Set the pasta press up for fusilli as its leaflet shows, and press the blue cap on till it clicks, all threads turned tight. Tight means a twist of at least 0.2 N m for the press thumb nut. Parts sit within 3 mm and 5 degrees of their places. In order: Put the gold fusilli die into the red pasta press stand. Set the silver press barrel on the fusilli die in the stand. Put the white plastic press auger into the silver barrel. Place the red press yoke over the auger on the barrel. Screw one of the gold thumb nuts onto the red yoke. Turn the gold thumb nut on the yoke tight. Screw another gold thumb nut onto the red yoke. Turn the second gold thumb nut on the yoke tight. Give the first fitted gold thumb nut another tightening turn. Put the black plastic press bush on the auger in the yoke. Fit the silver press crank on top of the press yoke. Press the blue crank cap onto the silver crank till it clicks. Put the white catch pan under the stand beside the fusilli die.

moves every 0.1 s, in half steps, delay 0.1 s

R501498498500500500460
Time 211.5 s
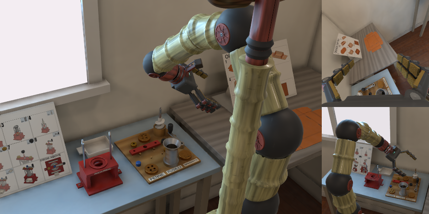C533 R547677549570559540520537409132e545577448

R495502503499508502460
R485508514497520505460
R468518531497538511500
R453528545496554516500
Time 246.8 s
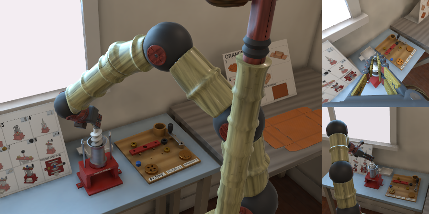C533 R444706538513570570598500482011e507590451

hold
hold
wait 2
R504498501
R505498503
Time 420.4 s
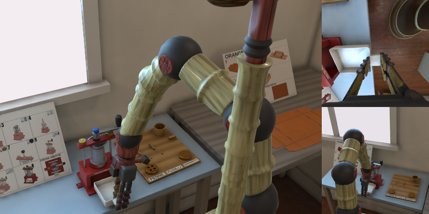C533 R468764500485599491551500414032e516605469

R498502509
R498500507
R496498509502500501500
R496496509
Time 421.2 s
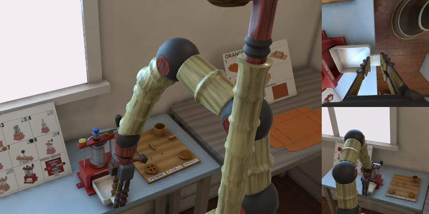C533 R466766504485599492551501414032e514607471

hold
hold
hold
R498496509
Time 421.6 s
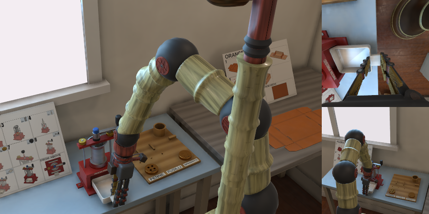C533 R465766505485599492551501414032e514608471

R492496518
R485496531
R481498538
R476496543
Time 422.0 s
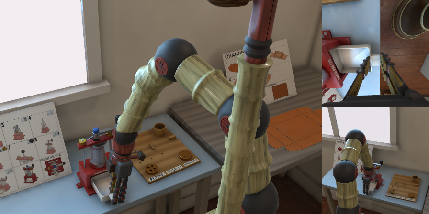C533 R463766510485599492551501414032e513610474

R477498541
R480500534
R484500529
R492500518
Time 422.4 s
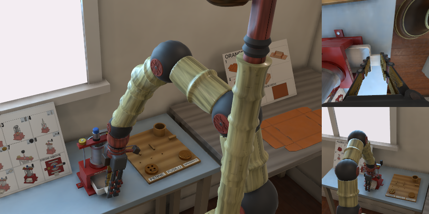C533 R457766518485599492551501414032e510613478

R496500509
hold
hold
hold
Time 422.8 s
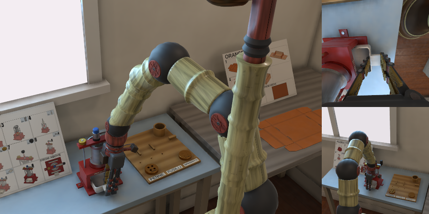C533 R456767520485599492551501414032e510614479

hold
R500496498500498500510
hold
hold
hold
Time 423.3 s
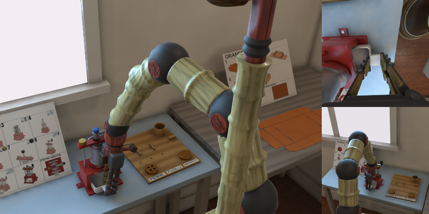C533 R456767519485599492552501415038e509614479

hold
hold
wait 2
R502482500
R504464499
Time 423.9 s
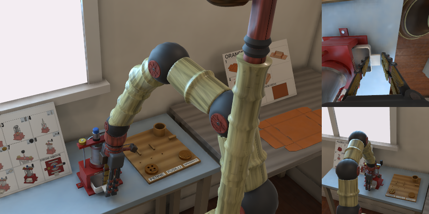C533 R456766519485599492552501415042e510613478

R508450492
R516452480
R525466461
R534486446
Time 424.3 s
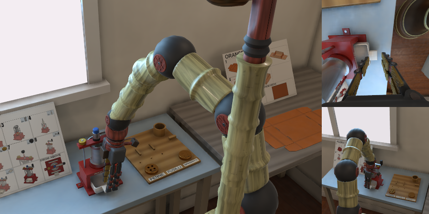C533 R458757515485599493552502415042e514606473

R532510449
R526526463
R513536484
R502538501
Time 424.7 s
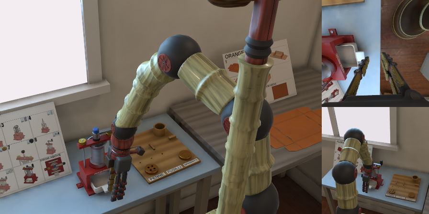C533 R463762507485599493552502415042e514606471

R494524516
R491506521
R489496523
R489496521
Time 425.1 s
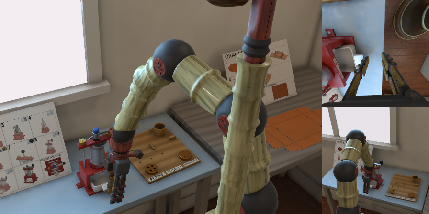C533 R461766511485599492552501415042e512610474

R490496517
R495496512
R498498507
R501496504
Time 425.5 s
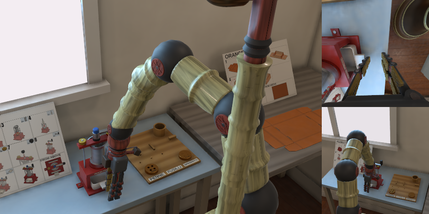C533 R459766514485599492552501415041e511611476

hold
hold
R507496494
R511496487
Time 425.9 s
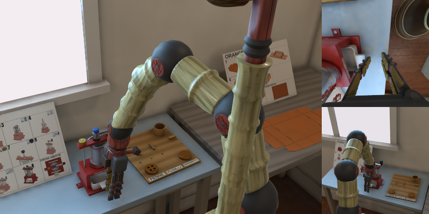C533 R459765514485599492552501415041e512611475

R516492475
R522484466
R526466463
R524448463
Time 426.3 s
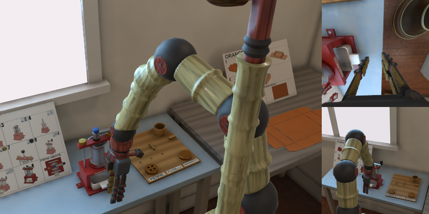C533 R463762507485599493552502415042e515606471

R520428466
R519416470
R518416475
R516426475
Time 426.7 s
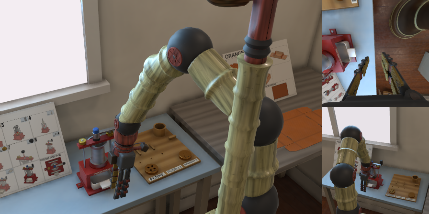C533 R467746501484599493552502415042e523594461

R512444481
R508462490
R507482494
hold
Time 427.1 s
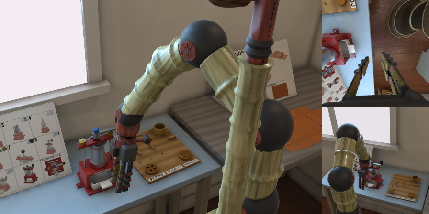C533 R469738498485599493552502415042e527589456

hold
hold
hold
hold
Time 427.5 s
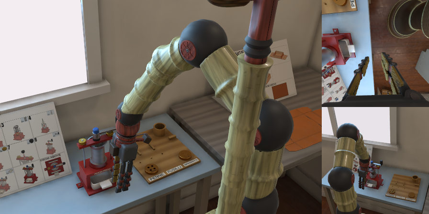C533 R469738498485599492552501415042e527589456

hold
hold
hold
hold
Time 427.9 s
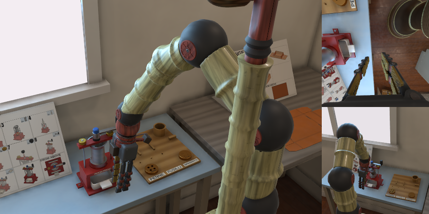C533 R469738498485599492552501415042e527589456

hold
hold
hold
hold
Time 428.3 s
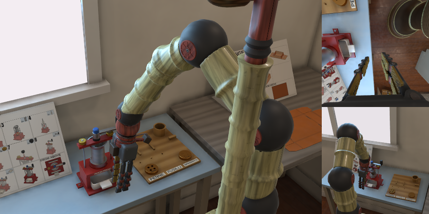C533 R469738498485599492552501415042e527589456

done
